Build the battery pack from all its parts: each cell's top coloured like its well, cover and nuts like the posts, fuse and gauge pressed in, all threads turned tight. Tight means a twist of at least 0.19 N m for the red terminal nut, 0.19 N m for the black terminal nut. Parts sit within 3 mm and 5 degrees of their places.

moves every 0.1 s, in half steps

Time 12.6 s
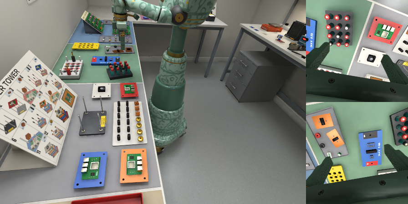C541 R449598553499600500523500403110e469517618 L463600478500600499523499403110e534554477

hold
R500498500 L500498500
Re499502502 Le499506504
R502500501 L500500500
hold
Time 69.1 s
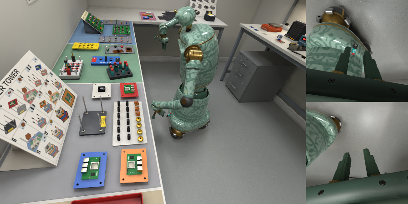C541 R546687678517598500453509588028e594612716 L544782528535587536428500570028e576694479

L503502503498502499500
L511510517488502498500
L520520535476504496500
L526528547468506495500
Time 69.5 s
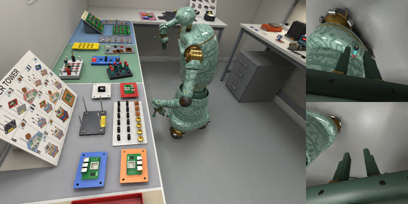C541 R546687678517598500453509588028e594612716 L547785533537589525430509571028e575696482

L528530552463506495500
L530530553462506495500
L528528552462506495500
L530528553462506495500
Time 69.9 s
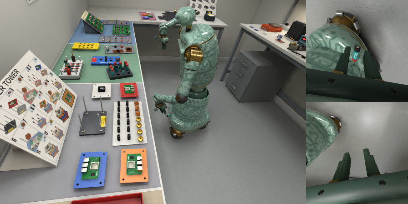C541 R546687678517598500453509588028e594612716 L553792544542591499433531568028e571702498

L531530551463506495500
L532538535472504496500
L532546518482504498500
L521532505492502499500
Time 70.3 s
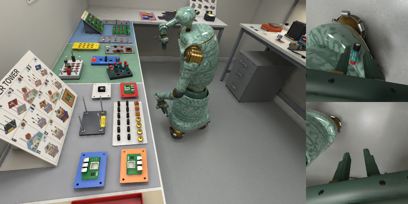C541 R546687678517598500453509588028e594612716 L559800550544588481437545563028e567704516

hold
hold
hold
hold
hold
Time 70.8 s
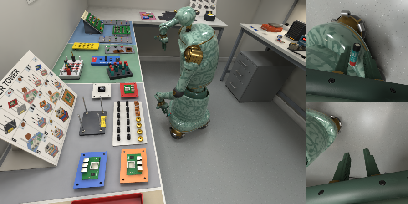C541 R546687678517598500453509588028e594612716 L559801550544588481436545563028e567704518

L500502500e485498495
Le476496491
L504508495500498500500
L511518493500496500500
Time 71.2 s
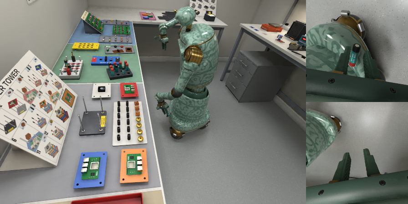C541 R546687678517598500453509588028e594612716 L560802550544588482436545562028e564704517

L515524495
L512522496
L512520496
L510520495500500500500
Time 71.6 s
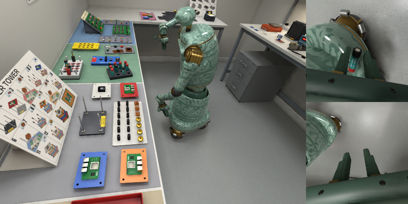C541 R546687678517598500453509588028e594612716 L563807549544588482435545562028e564704520

L508514496
L503504499
hold
hold
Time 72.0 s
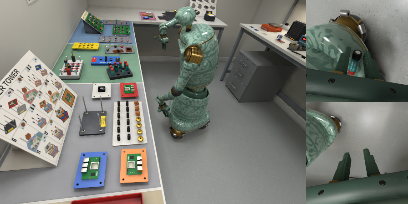C541 R546687678517598500453509588028e594612716 L563808549544588482435545562028e564704521

L500500500500500500481
hold
hold
hold
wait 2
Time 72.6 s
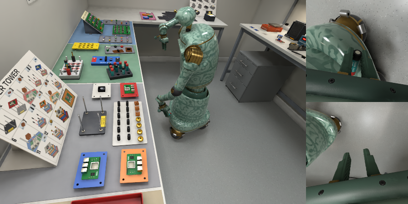C541 R546687678517598500453509588028e594612716 L563808549544588482436545562017e564704522

L500478500
L497456497
L494442487499496502500
L488434474499494504500
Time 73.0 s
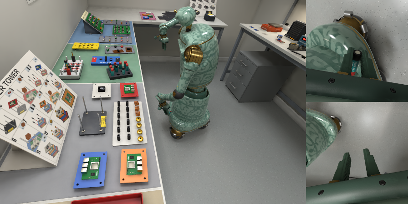C541 R546687678517598500453509588028e594612716 L562799547543589482434544560017e567704512

L480426455500490506500
L473424439500484511500
L469424432500482513500
L469424432500482513500
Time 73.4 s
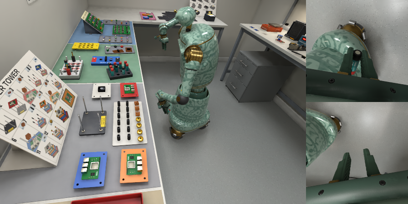C541 R546687678517598500453509588028e594612716 L556783535537592487424538553017e572700492

L469422432500482511500e520464414
L469420432500482513500
L472422430500482513500
L474420431500482513500
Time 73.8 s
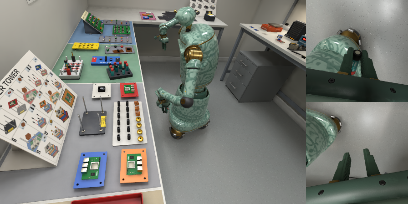C541 R546687678517598500453509588028e594612716 L550766521529595492414530542017e575691474

L477418432502482513500
L479416433502480513500
L482416432500480513500
L484414433500482513500
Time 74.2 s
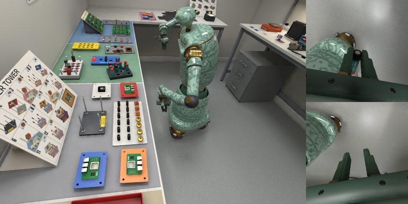C541 R546687678517598500453509588028e594612716 L545749507520598496407521530017e577676458

L484414433500482513500
L484414433500480513500
L484414433500480513500
L484412431501482515500
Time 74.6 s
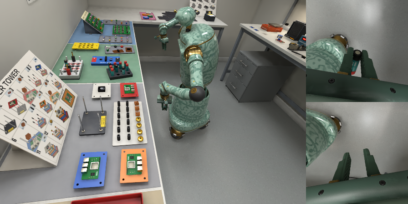C541 R546687678517598500453509588028e594612716 L542731493511599498402511517017e577650444

L484414433501482515500
L482414436502482513500
L483420441500484513500
L485432448500486511500
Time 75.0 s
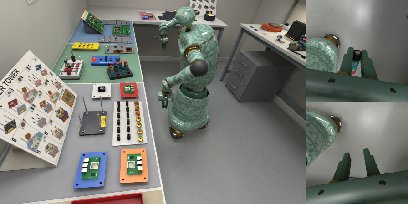C541 R546687678517598500453509588028e594612716 L539714481501600499400502506017e568607444

L492460469500490506500
L496486488
L501498498500500500500
hold
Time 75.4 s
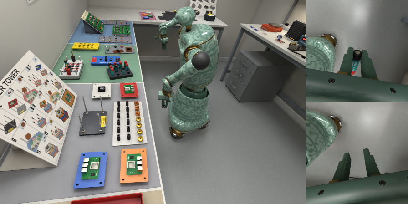C541 R545687678517598500453509588028e594612716 L538711478500600500400500503017e569598447

hold
hold
R500496500 L500496500
R500488500e500484500 L500488500e504492499
R502478501e500472500 L502478501e504482499
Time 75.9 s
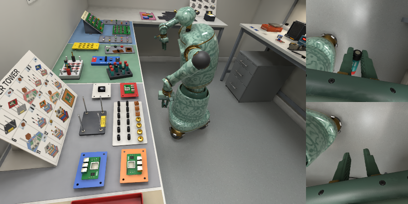C541 R545686678517598500453509588028e594611716 L538710478500600500400500503017e569597447

R504472499e499468502 L503472499e505474498
R503466499e501468503 L503466499e507470498
R500458500e503468503 L500458500e508462501
R500450500e506466502 L500450500499500502500e509454503
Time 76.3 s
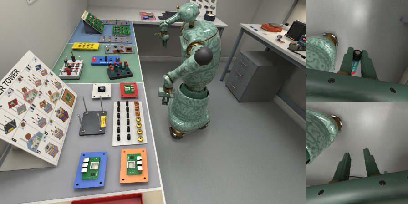C541 R546679678517598500453509588028e594604716 L538702478500600500400500503017e570590447

R502450501499500502500e506466502 L500448500e512454502
R503454499e505468504 L502454501502500501500e513462498
R500456500e503472503 L502456501e514466496
R500458500e501474503 L500456500e514468496
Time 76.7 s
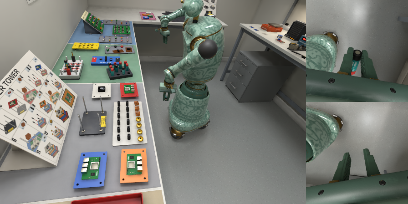C541 R546668678517599499453509588028e596597717 L538692478499600500400499503017e573581447

R500458500e501474503 L500456500e512468496
R502458501e503474503 L500456500e512468496
R502456501e503476503 L502456501e512468496
R500452500e504474501 L502452501e514464496
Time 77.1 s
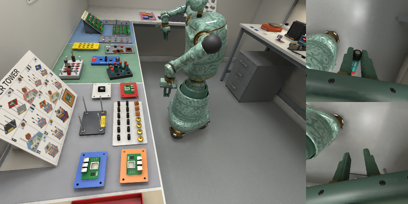C541 R546659678517599499453508588028e596591717 L538683478499600500400499503017e576574447

R501454498e502476501 L500454500e514466496
R502458501e502478501 L500456500e512470496
R500458500e502478501 L502456501e512470496
R500454500e502476501 L500452500e512466496
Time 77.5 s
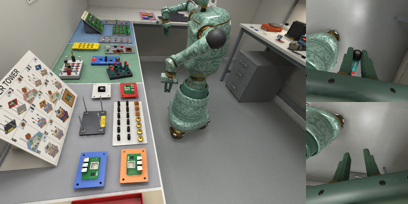C541 R546650678517599499453509588028e597586717 L538673478499600500400499503017e578567446

R502452501e502478501 L500452500e512466496
R500452500e503478499 L500452500e511464498
R500454500e501476498 L502456501e511466498
R502460501e501478498 L500458500e510468497
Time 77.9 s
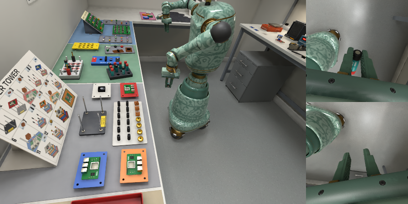C541 R546640678517599499453508588028e598581717 L538664478499600500400499503017e581560445

R500460500e501480498 L500460500e507468498
R500458500e501478498 L501456498e507464498
R500456500e501472498 L503454499e507462498
R503452499e501470498 L502452501e506458500
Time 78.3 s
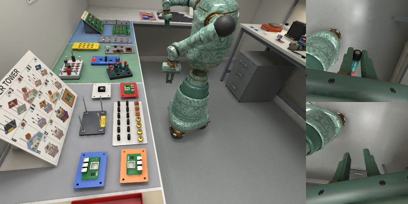C541 R546631678517599499453509588028e598576717 L538655478499600500400499503017e583552445

R500456500e501472498 L500456500e502460501
R500458500e499470497 L500456500e501458503
R500460500e499470497 L500460500e499460504
R500460500e499472497 L500462500e499460504
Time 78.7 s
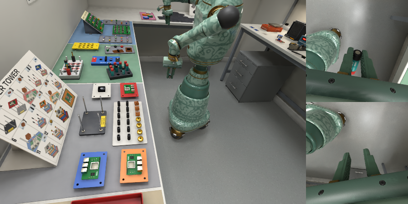C541 R546622678517599499453508588028e598570716 L538646478499600500400499503017e583544445

R502462501e499472497 L500462500e499460504
R500464500e499470497 L500462500e499460504
R500464500501500498500e499470497 L500462500e497460503
R500458500e499464497 L500458500e496454505
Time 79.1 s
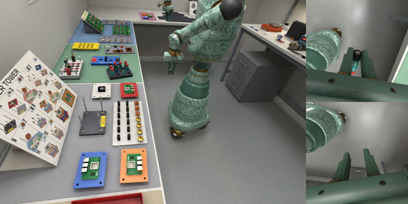C541 R546614678517598500453509588028e598564716 L538638478499600500400499503017e583535446

R500456500500500500500e501460498 L502456501501500498500e494450506
R502462501e503462499 L502462501e491452507
R502470501e503466499 L500468500e491458507
R500476500e501472498 L500476500e492466506
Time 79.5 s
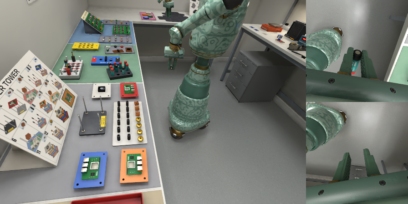C541 R546607678517598500453509588028e598556715 L538630478500600500400500503017e581525448

R501482498e499480497 L500482500e494476504
Re498490499 Le497486501
hold
R499498502
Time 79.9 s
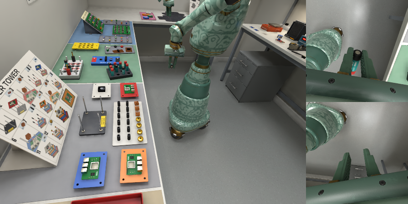C541 R546605678517598500453509588028e598553715 L538628478500600500400500503017e580522448

hold
hold
hold
B501500501
B503499504
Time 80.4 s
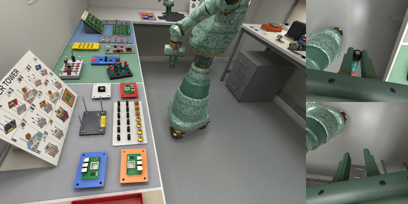C541 R545604678517599500453509588028e598553715 L538628478500600500400500503017e580522448

B505499507
B507498511
B510498515
B513497519
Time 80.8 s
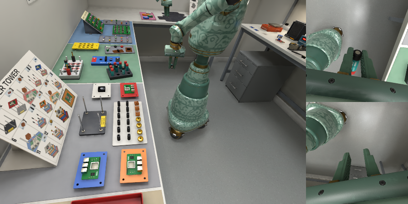C541 R540604676517599500450509586028e591553715 L538628476500600500400500500017e581522448

B515496522
B517496524
B520496528
B522495531
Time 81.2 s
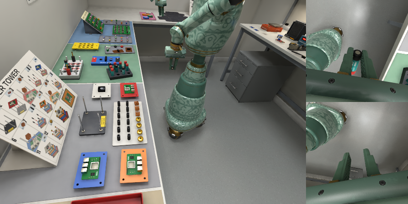C541 R526604672517599501444509583028e574553715 L538628473500600500400500493017e583522447

B524495534
B525495536
B527494539
R501498498 B529493541
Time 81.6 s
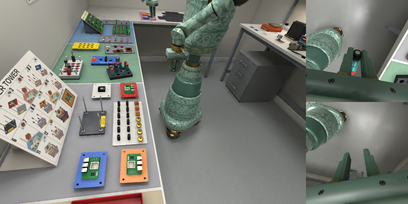C541 R506604664517598503436509576028e550553711 L539628467500600500402500482017e587522446

B531493543
B532494545
B533494546
B534493548
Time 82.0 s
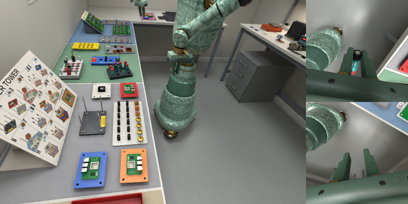C541 R482604651517598505426509567028e519553704 L541628460500600500405500470017e591522446

B534493549
B534493550
B535493550
B536493550
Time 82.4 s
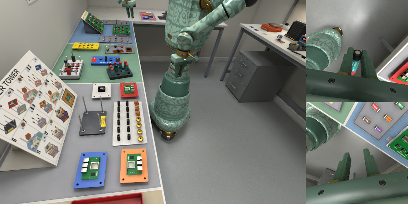C541 R458604633516598508417509556028e487553691 L545628453500600500410500456017e596522446

B536493551
B535493550
B535493550
B534493549
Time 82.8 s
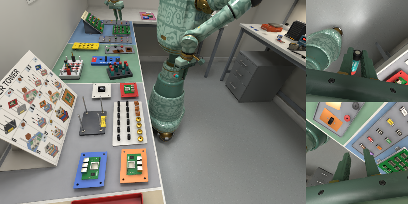C541 R437604611514598510410509543028e457553673 L549628446500600500418500443017e601522447

B534493548
B533493546
B532493545
B530494544
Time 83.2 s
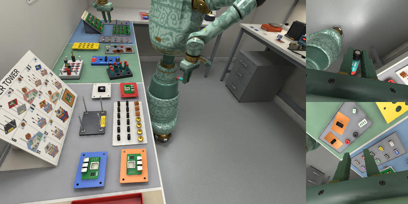C541 R420604588513598512405509530028e432553652 L554628440500600500426500432017e605522448

B529494541
B527494539
B526494536
B524495534
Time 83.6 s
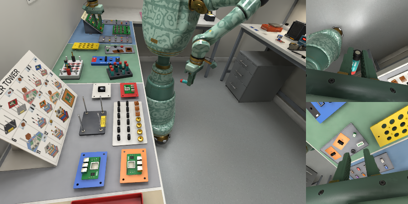C541 R408604568511598513402509519028e413553632 L559628436500600500435500424017e609522450

B522495531
B519496529
B518496525
B516497522
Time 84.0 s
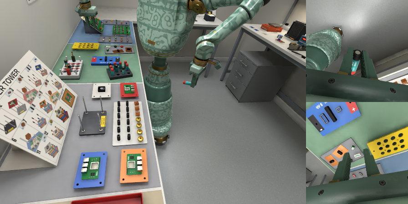C541 R402604552510598514401509510028e400553616 L563628433500600500441500419017e611522451

B513497518
B510497515
B508498512
B505499508
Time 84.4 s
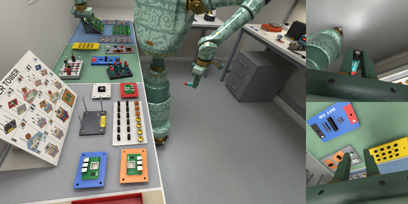C541 R398604543509598515401509506028e394553607 L565628432500600500445500416017e612522452

B503499504
hold
hold
hold
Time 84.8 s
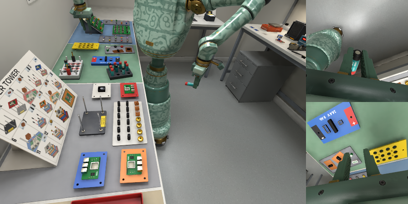C541 R398604541509598515401509505028e393553606 L565628432500600500446500416017e612522452

hold
hold
hold
L504498499500498500500
L509496499500494500500
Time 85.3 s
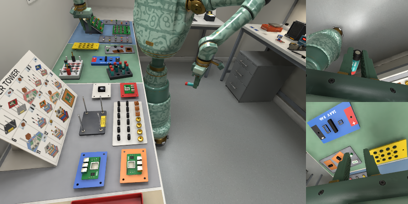C541 R398604541509598515401509505028e393553606 L565628432500600500446500416017e613522453

L513494498500490500500e519504513
L520492498500486500500e526510518
L524492498500482500500e531512521
L525492501500478500500e534516525
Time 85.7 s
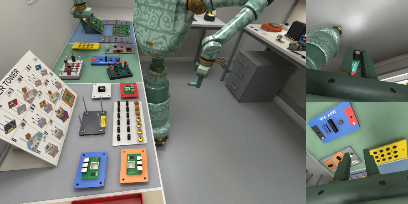C541 R398604541509599515401509505028e393553606 L569627431500600500455500411017e618523456

L523496506500474500500e534526525
L518498510501472498500e536534525
L510502514501472498500e541552529
L500506517500476500500e540570531
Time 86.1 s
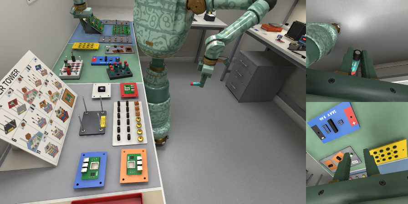C541 R398604541509598515401509505028e393553606 L573626433500600500473500404017e626531462

L487508519500480500500e528578523
L476508519500484500500e515578512
L468508518500488500500e504578508
L457508519500492500500e496574501
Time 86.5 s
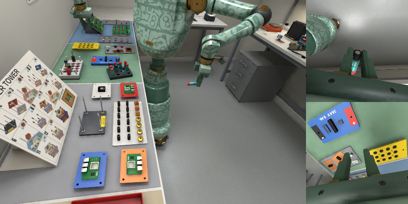C541 R398604541509598515401509505028e393553606 L569628436500600500486500401017e630547466

L446506519e482570490
L436500518e469562479
L429498519500502500500e459558471
L422490517500508500500e449550463
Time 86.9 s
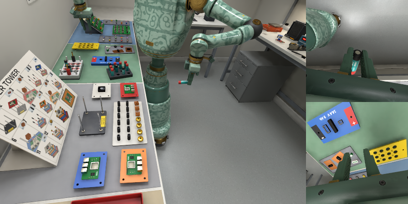C541 R398604541509598515400509505028e393553606 L556629440500600500487500401017e624561462

L418484515500512500500e441540458
L417478513500514500500e436526454
L417474513499518502500e429518454
L419468512499520502500e429510456
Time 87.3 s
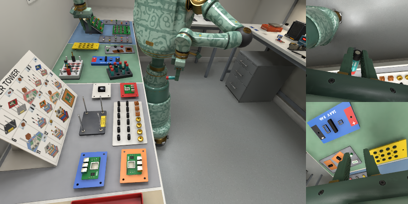C541 R398604541509598515400509505028e393553606 L539625443500600500477500403017e610567452

L422462510502522501500e427496455
L427458508502522501500e428484457
L434458506500522500500e433478461
L441458505499522502500e441472468
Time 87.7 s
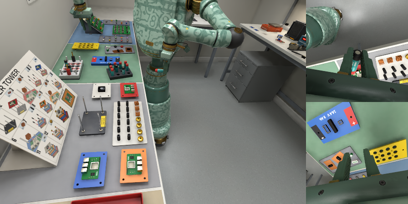C541 R398604541509598515400509505028e393553606 L523617445500600500462500408017e595565443

L448458503499520502500e445472474
L457458502500518500500e454472479
L466464501500516500500e461474484
L473470499500512500500e472478488
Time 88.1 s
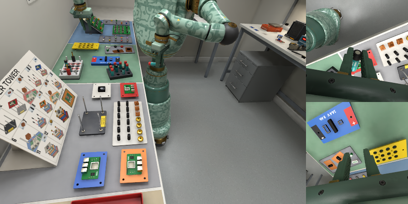C541 R398604541509598515400509505028e393553606 L514609445500600500449500414017e585559439

L481478500500508500500e477484492
L489486500
hold
hold
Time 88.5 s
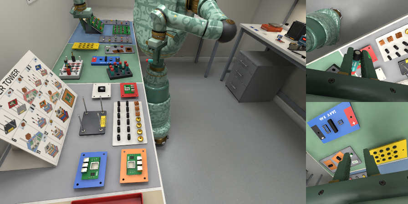C541 R398604541509598515401509505028e393553606 L511606445500600500446500416017e582557437

hold
hold
hold
L503498499
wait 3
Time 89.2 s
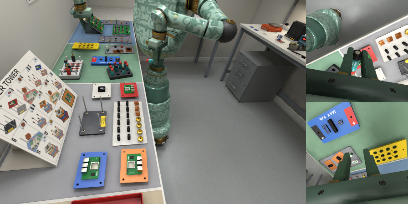C541 R398604541509598515401509505028e393553606 L511606445500600500446500416017e582557438

R521500476484494492504 L467492516502502505500
R542502449467486484500 L433484533505502510500
R555502430457482478500 L409484546508500513500
R561502424452480474500 L400488554510500514500
